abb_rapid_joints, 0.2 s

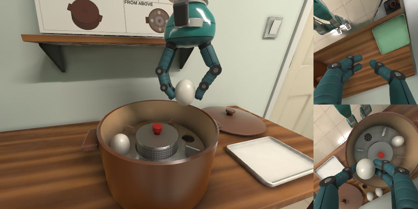R joints 94 57 -73 103 103 -90 9, 427 -140 203, -10 2 -99, 54 84 -3, 35, tips 0 -28 145, 12 25 147, -12 24 147. L joints 72 87 -54 117 -81 91 110, 389 322 208, 0 -1 -100, 47 88 -1, 16, tips 0 17 146, 12 -16 147, -12 -16 146. Torso joints 482. Base. Head -14 22. Camera 198 -23 275, 90 -23 -37, -24 -97 0
T_ROB_R: MoveAbsJ [94.0,57.2,-73.0,103.1,103.2,-90.4,8.6], vmax, fine, tool0;
T_ROB_R: g_MoveTo 35.1;
T_ROB_R: Set_thumb [0.0,-27.9,145.2];
T_ROB_R: Set_index [11.5,24.9,146.5];
T_ROB_R: Set_middle [-11.5,23.8,146.8];
T_ROB_L: MoveAbsJ [72.2,86.9,-54.3,117.0,-80.9,90.8,110.3], vmax, fine, tool0;
T_ROB_L: g_MoveTo 15.7;
T_ROB_L: Set_thumb [0.0,17.0,145.5];
T_ROB_L: Set_index [11.5,-15.8,146.6];
T_ROB_L: Set_middle [-11.5,-15.8,146.4];
Set_torso [481.6];
Set_base [0.0,0.0,0.0];
Set_head [-14.1,21.9];

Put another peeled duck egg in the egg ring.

T_ROB_R: MoveAbsJ [92.6,55.1,-71.8,108.4,103.1,-89.6,1.6], vmax, fine, tool0;
T_ROB_R: g_MoveTo 20.4;
T_ROB_R: Set_thumb [0.0,-23.2,144.1];
T_ROB_R: Set_index [11.5,21.1,145.8];
T_ROB_R: Set_middle [-11.5,19.2,145.8];
T_ROB_L: MoveAbsJ [72.1,86.9,-54.4,117.0,-81.0,90.8,110.3], vmax, fine, tool0;
T_ROB_L: Set_thumb [0.0,16.6,145.8];
T_ROB_L: Set_index [11.5,-15.9,146.6];
T_ROB_L: Set_middle [-11.5,-15.4,146.4];
Set_base [0.0,-0.1,0.0];
Set_head [-14.0,21.9];
